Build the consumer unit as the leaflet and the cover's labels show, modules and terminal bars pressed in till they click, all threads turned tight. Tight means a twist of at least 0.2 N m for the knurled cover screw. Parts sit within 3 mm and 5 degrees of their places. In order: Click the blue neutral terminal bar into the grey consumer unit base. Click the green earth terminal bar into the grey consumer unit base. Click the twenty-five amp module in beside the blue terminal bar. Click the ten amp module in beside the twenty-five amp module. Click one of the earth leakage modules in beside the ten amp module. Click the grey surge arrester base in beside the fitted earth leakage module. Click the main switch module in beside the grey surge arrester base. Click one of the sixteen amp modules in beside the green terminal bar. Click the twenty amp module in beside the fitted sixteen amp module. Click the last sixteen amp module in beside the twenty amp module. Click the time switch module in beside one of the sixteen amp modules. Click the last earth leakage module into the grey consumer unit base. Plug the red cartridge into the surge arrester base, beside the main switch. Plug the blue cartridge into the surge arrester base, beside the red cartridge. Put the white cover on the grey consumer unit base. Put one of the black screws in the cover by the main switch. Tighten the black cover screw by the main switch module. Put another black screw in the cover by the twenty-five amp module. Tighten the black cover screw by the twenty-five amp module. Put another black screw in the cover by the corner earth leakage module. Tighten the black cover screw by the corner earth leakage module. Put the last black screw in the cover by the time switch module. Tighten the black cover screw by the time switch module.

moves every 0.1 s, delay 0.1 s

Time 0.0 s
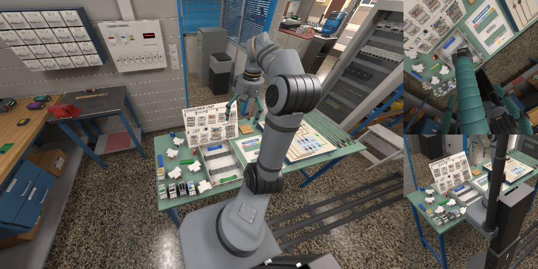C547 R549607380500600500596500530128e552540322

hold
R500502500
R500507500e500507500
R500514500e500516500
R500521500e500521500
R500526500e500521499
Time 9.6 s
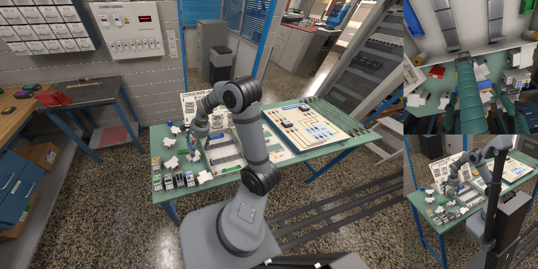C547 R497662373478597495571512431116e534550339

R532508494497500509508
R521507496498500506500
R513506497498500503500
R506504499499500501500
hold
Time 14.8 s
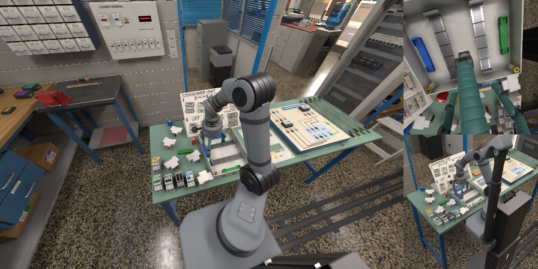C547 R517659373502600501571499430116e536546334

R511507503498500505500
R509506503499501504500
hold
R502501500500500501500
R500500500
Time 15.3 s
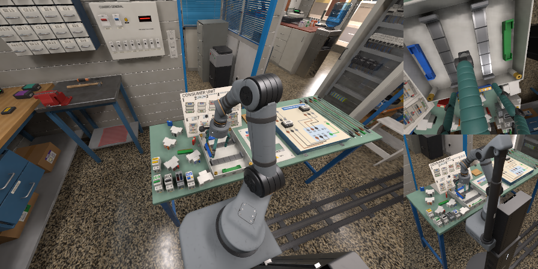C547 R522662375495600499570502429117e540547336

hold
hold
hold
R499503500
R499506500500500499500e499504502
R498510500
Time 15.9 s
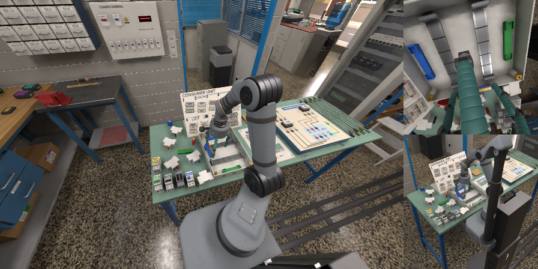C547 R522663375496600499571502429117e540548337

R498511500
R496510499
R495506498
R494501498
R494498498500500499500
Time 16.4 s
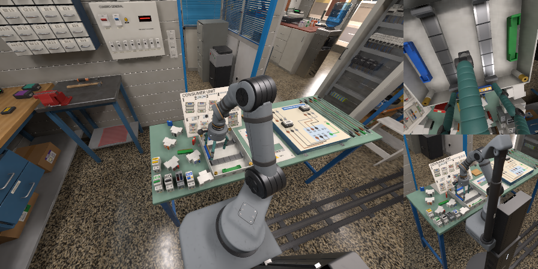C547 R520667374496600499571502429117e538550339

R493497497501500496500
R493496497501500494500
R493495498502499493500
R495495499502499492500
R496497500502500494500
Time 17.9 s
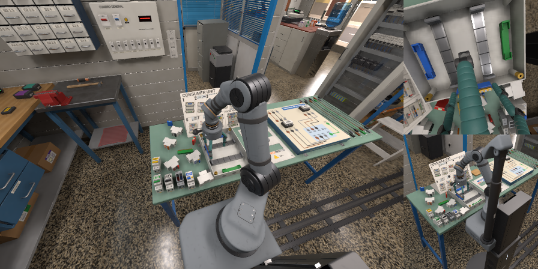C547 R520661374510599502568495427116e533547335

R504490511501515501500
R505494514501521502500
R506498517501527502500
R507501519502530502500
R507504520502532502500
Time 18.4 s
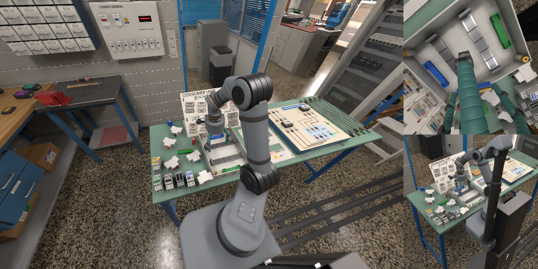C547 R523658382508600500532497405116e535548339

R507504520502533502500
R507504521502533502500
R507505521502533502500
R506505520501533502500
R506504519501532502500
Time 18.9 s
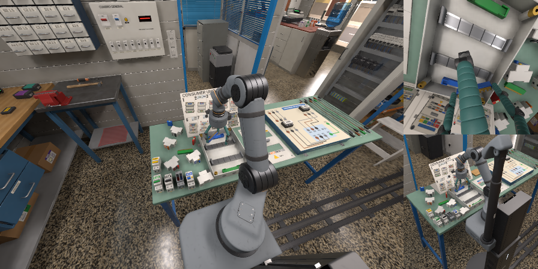C547 R526661393504600498470499404116e536552348

R506504519501530501500
R505503516501525501500e505510511
R504503512500520501500
R504502508500514501500
R502501506501509501500
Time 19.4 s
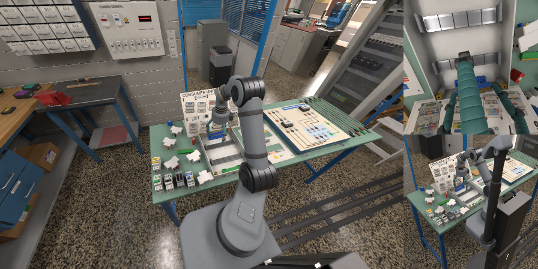C547 R529663401501600497433498426116e538557354

R500500503501504500500
hold
hold
R500501500
R500502500499501499500
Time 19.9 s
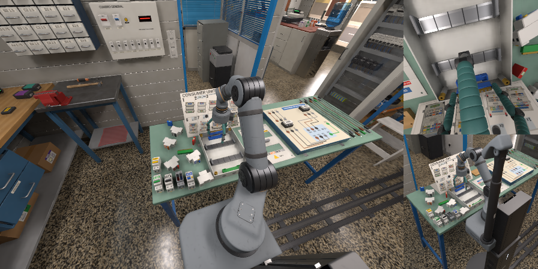C547 R529663401501600498430499428116e539557354

R501504500498501499500
R500505501
R500506500
R500505500
R500505500
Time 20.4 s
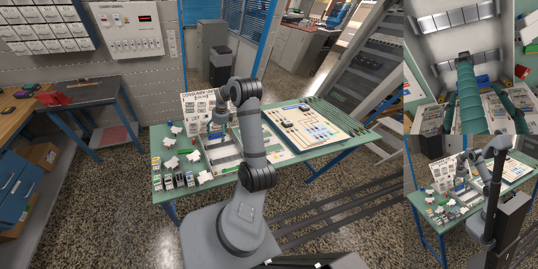C547 R529665401502600496429498429116e538559356

R500506500
R500506500
R500506500
R500505500
R500505500
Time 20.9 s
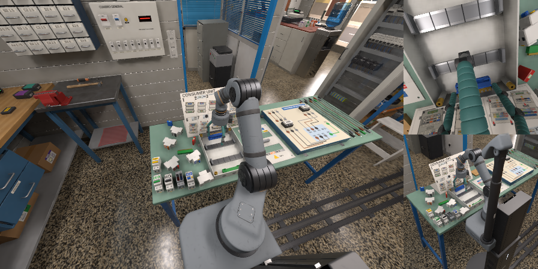C547 R529668401502600496430498429116e538560357

R500505500
R500506500
R500506500
R500505500
R501504500
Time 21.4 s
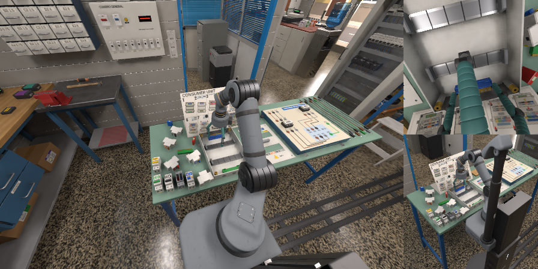C547 R529671402502600497429499429116e537561358

R501506500
R501508500
R500509500
R500511500
R500512500
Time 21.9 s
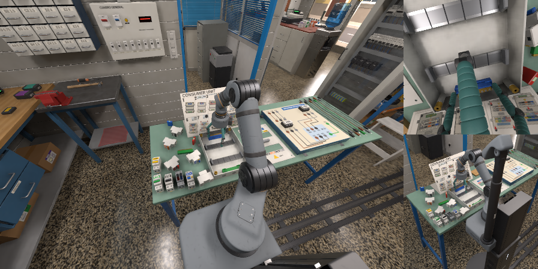C547 R529672402501600498430500429116e537561359

R500514500
R500502503500500500500
R500502501498500499500
hold
R500502501
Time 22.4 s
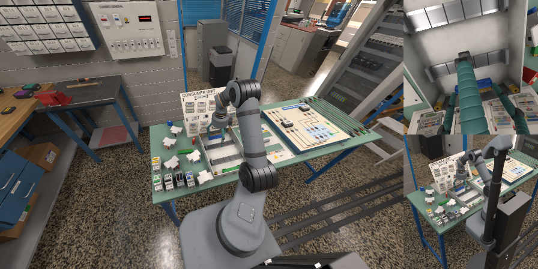C547 R529671402502600499430500429116e538561358

R500502501499500500500
hold
hold
R500501500497500499500
R500500500
R500500500
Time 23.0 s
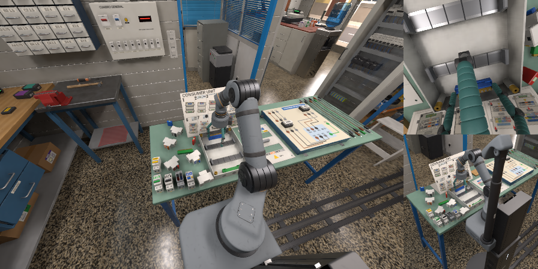C547 R529671402502600497430499429116e537561358

R500500500500500500500
hold
hold
R500500500500500500512
hold
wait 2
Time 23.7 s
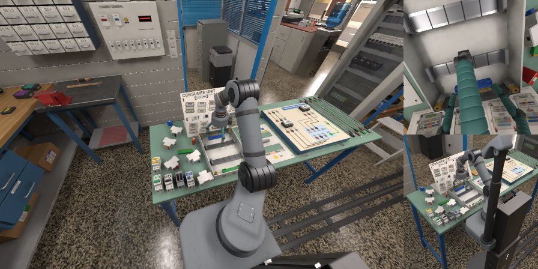C547 R529671401502600496429499429127e537561358

hold
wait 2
R500497500
R500492500
R499486499499500500500
R496481498
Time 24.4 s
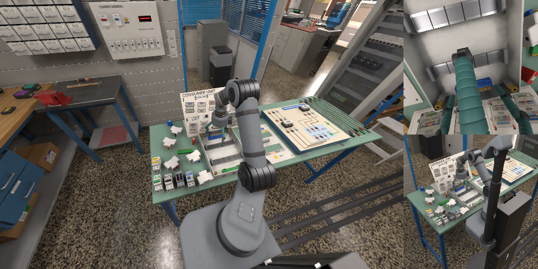C547 R529669401502600496430499429128e537560357

R489477495497501500500
R481476490495501499500
R472479485492502498500
R463483481490502498500
R455489477488503498500
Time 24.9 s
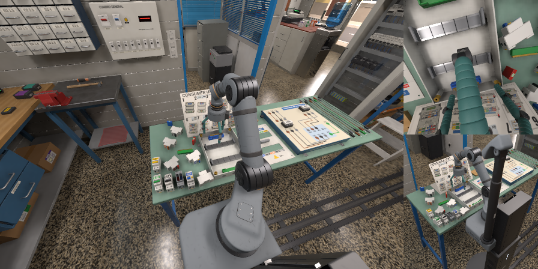C547 R522658398503599489428495431128e532557355

R449495474487503497500
R446500472486503497500
R446503472486503497500
R450507474488503498500
R455511476489502498500
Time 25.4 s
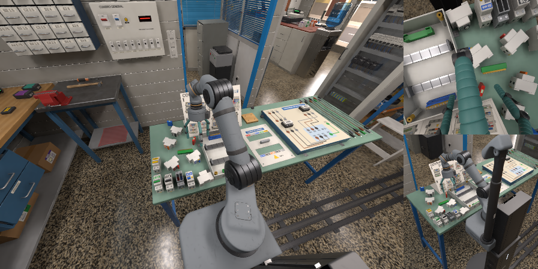C547 R495655384506594466424483437128e513563360

R464513481490502498500
R473513486492502499500
R482511491495501500500
R490509494497501500500
R496505497
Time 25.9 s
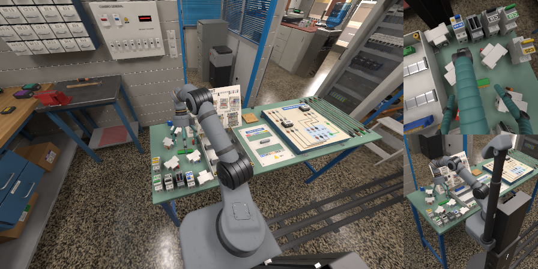C547 R477662375508587451421475444128e497574365

hold
hold
R500500501
R499503501
R500508502
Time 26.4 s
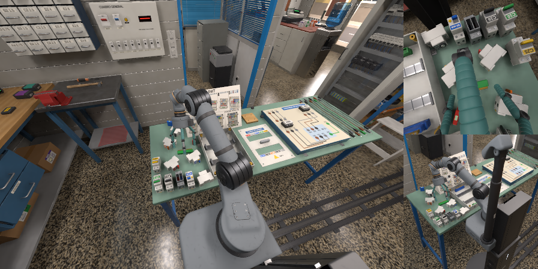C547 R476663375508586450421475444128e497575365

R500513502
R500517502
R500518502500499500500
R500516502
R500512501
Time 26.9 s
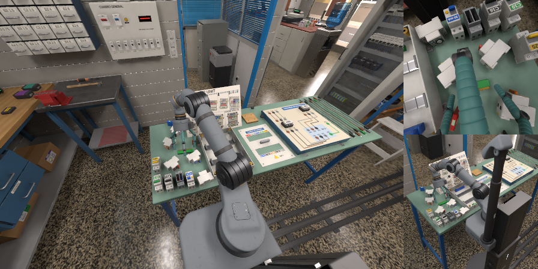C547 R476671375508586450421475444128e495580367

R500507500
R500503500
hold
hold
R500500500501500500475
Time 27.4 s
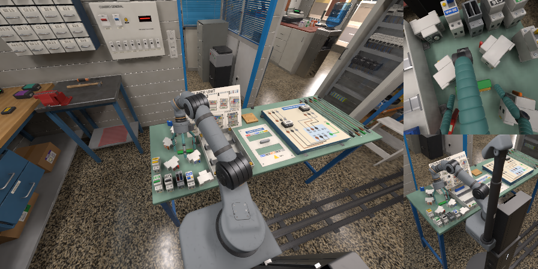C547 R476674376508586450421475444128e495581368

hold
R501500500500500500500
R501500500
hold
hold
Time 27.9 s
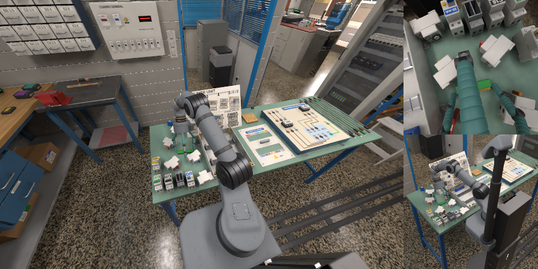C547 R476674376508587451421475444117e495580367

hold
hold
R500499500
R500496500e504501499
R500492500
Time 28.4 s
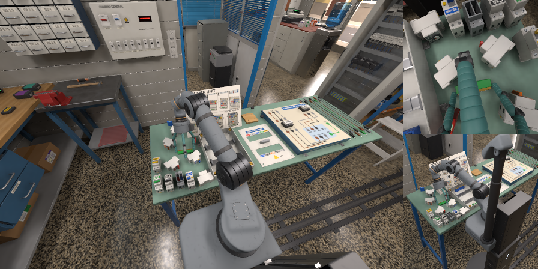C547 R476673376508587451421475444116e496581367

R500486500
R499481499
R499483499
R500488500
hold
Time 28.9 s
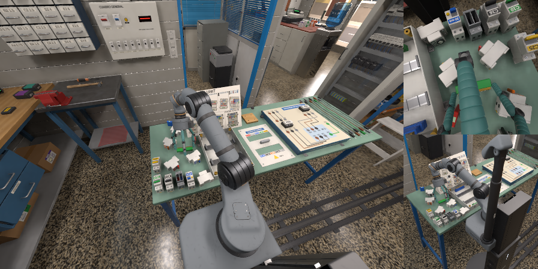C547 R476666375508587451421475443116e497577366

hold
R500500500
hold
R501499500500500501500
R504495500500498502500
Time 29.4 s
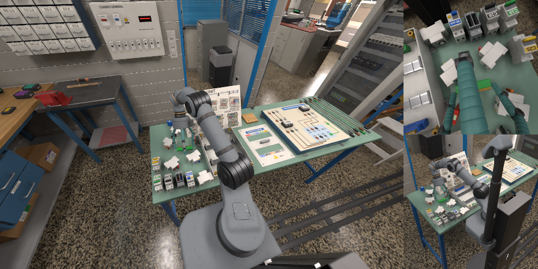C547 R476665376508587451421475443116e497577366

R510491501501495504500
R518487503502491507500
R527485504503487510500
R538484505505482512500
R548485506506478515500
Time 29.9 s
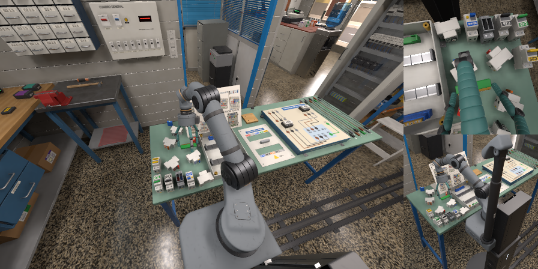C547 R488658377504590457439468427116e509567361

R554489507507475516500
R558494508508474517500
R560498509508472516500
R561499509509472515500
R561500509510471515500
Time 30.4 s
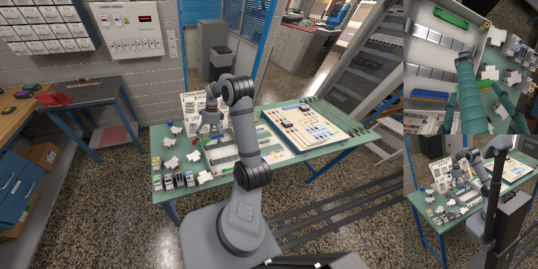C547 R515655381494595469486469406116e530557355

R561500508511471514500
R561502508511472513500
R559504509512472512500
R555509508512473511500e544506490
R550513507512475510500
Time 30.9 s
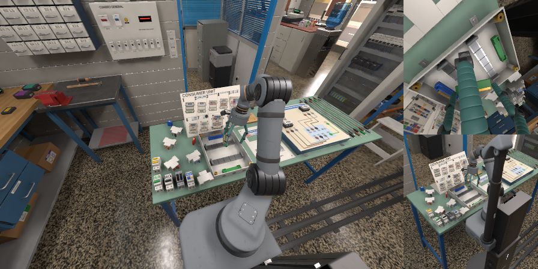C547 R550657385481597485546495411116e560554346

R542515506511478508500
R532515505509483506508
R521513504506488503500
R513511502504492502500
R506506501
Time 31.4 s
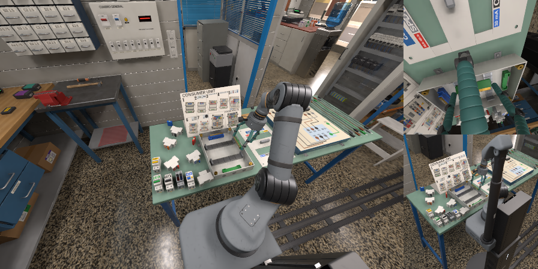C547 R566665387474596492569512429117e573559346

R502502500501499500500
hold
hold
hold
hold
R499501500
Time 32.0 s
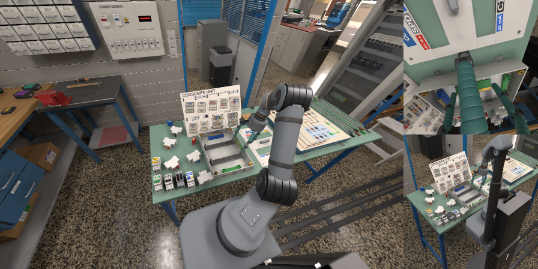C547 R566665387474596493570513430117e573559346

R499504500
R499510500
R500514500
R502513501
R504509502
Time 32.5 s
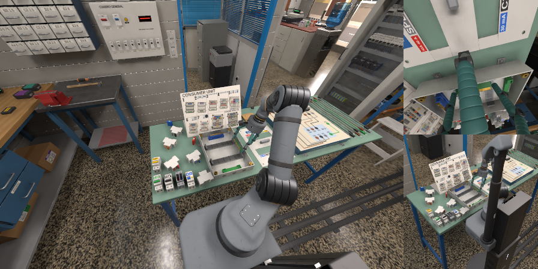C547 R566670387474596492570513430117e574561348

R506504502500499500500
R507501502
R508498502501500497500
R509496503502500494500
R507494502503500491500
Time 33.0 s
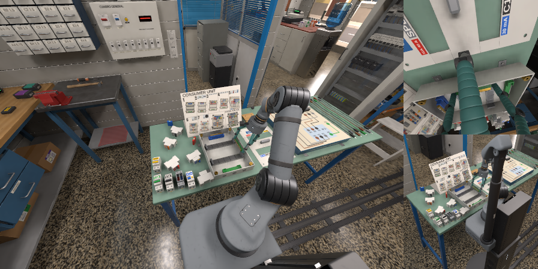C547 R568670387475597492570512430117e575562349

R505494502503500490500
R503493501503500489500
R503493501503500489500
R502493500503499488500
R502493500503499488500
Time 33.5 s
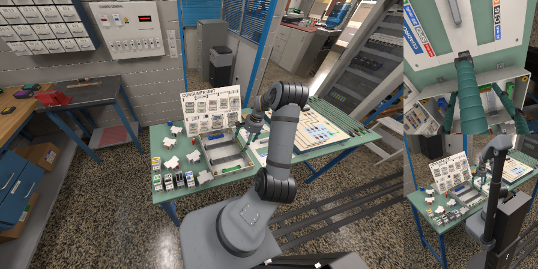C547 R569667388496600498571502430117e566555344

R502493501503500489500
R503494502503500491500
R505497502502500494500
R506499502501500496500
R506500501
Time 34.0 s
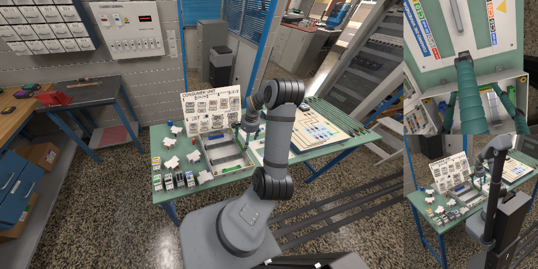C547 R571664388510599503571495430117e561552342

R504500501
hold
hold
R500500500
R497499500500500500490
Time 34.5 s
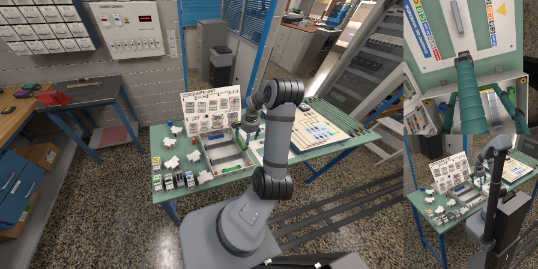C547 R571664388511599503571494430117e561552342

R496497499
R495494498
R495490496499502500500
R494488493499506500500
R493488487499511501500
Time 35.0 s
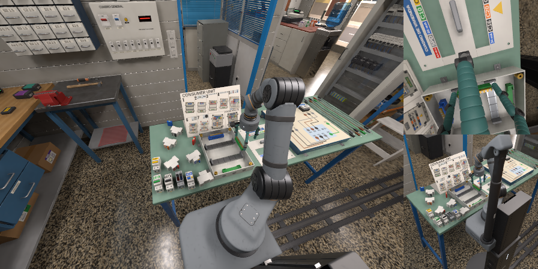C547 R569660387511599502568494427116e559550339

R492489482499516501500
R489492475499522500500
R486497470498526500500
R484501466498530500500
R484503464498533500500e497495486
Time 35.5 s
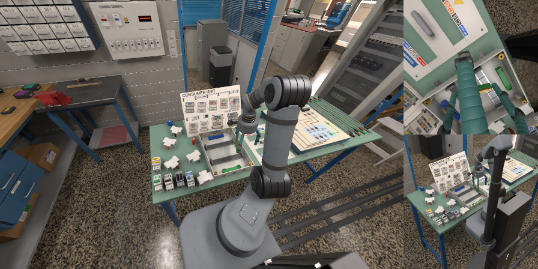C547 R563657375510599497538493408116e557546333

R484504463498534499500
R485504463497533499500
R484504464497533499500
R484504464497533498500
R485504464497532497500
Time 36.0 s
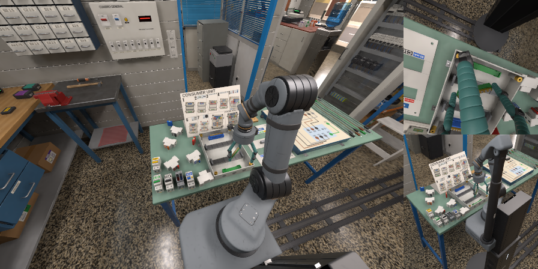C547 R554659353508599487471490405116e554542324

R486504466497530497500
R488503472498526497500e501499491
R490502478498521498500e504501491
R493501484498515499500e504502494
R495501490499509500500
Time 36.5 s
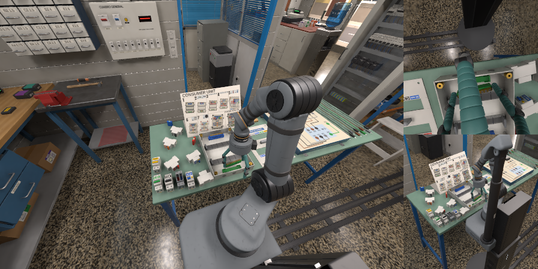C547 R547661340506598480433490427116e553542320

R497500496499505500500
R500500498
R501500500500500500500
hold
hold
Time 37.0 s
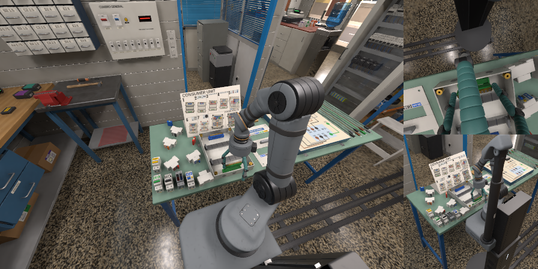C547 R547661338505598480430489430116e553542320

R499501500500499499500
R499503500499499499500
R499505500
R500505501e501504504
R500505500e501504502
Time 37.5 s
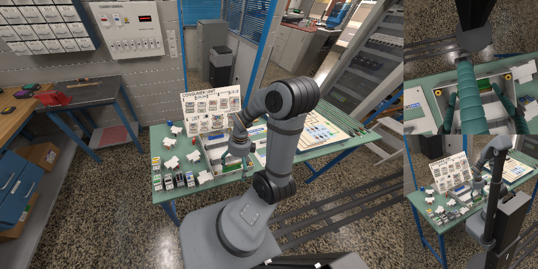C547 R547663338507597478430489429116e553543321

R500505499e500503503
R500505500e499503504
R500506501e499503505
R500506500e499504504
R500505500e500504503
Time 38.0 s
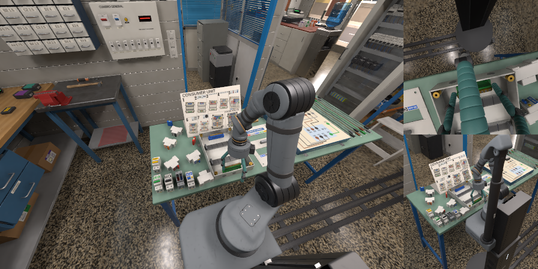C547 R547666338507597479430489429116e552544324

R500505500e500504503
R500505500e500504503
R500505500e499504504
R500505500e499505504
R500505500
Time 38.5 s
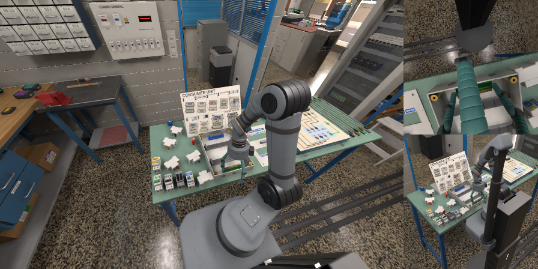C547 R547669338507597479430489429116e552546326

R500505500
R500505500
R500507500
R500508500
R500509500
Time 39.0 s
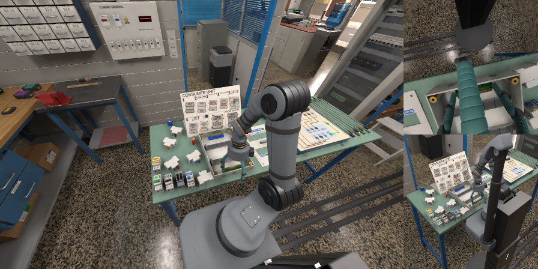C547 R547670339506598480430490429116e552546326

R500511500
R500500501499500500500
R500500501498500499500
hold
hold
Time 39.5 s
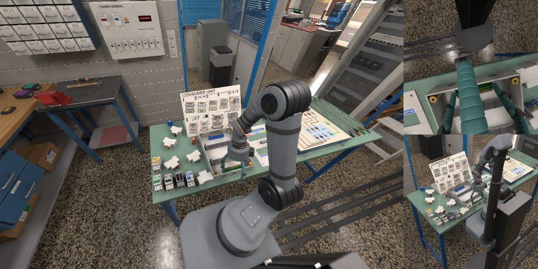C547 R547670338506598480430490429116e552546325

hold
hold
R500499501499500500500
R500498501
hold
